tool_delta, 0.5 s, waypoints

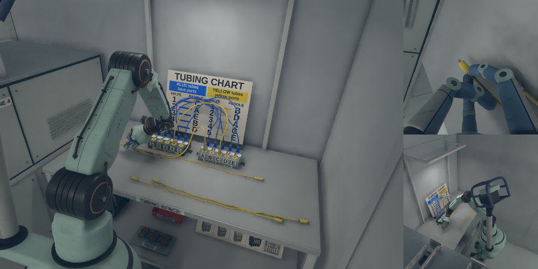R -321 665 1054, -73 66 19, 64 75 -14, 15, tips 0 28 100, 9 0 143, -10 0 143. Base. Camera 712, 2 49 87, 100 -4 0

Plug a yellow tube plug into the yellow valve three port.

R503430379450501432485t500500500i486498491m514499492 B500500500
